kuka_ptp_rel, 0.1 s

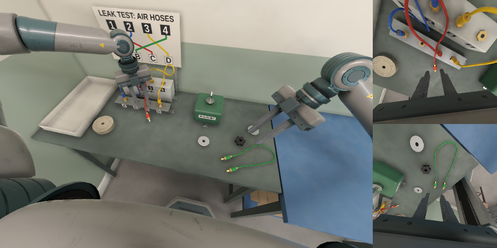R joints 54 48 -41 128 -76 99 139, 416 -167 983, -22 43 -87, -89 -45 0, 34. L joints 107 54 -117 111 -78 73 87, 534 303 916, -10 -8 -99, 58 -82 1, 34. Torso joints 687. Camera 126 15 1401, 56 12 -82, 20 -98 0

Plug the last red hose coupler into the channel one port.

L: PTP_REL {A1 -0.53, A2 -0.12, A3 -0.16, A4 0.16, A5 -0.51, A6 -0.55, A7 0.31}
